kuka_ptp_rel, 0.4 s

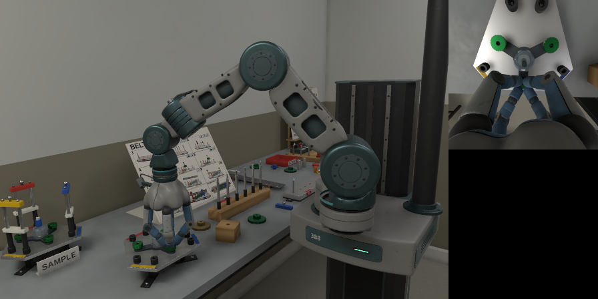R joints -25 89 32 97 0 51 158, 390 -303 89, 0 0 -100, -73 68 0, 9, tips 0 -15 156, 13 0 155, 0 14 155, -14 0 155. Torso joints 586. Base. Camera 901 335 492, -74 -64 -22, -65 76 -4

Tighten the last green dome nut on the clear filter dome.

PTP_REL {A1 1.31, A2 -1.45, A3 -1.03, A4 1.37, A5 0.20, A6 -0.40, A7 -47.70}
GRIP(16.7)
SET_thumb({thumb_x 0.0, thumb_y -5.0, thumb_z 2.0})
SET_index({index_x 7.8, index_y -1.0, index_z 3.4})
SET_middle({middle_x 0.0, middle_y 6.8, middle_z 3.7})
SET_ring({ring_x -6.8, ring_y -1.0, ring_z 3.5})
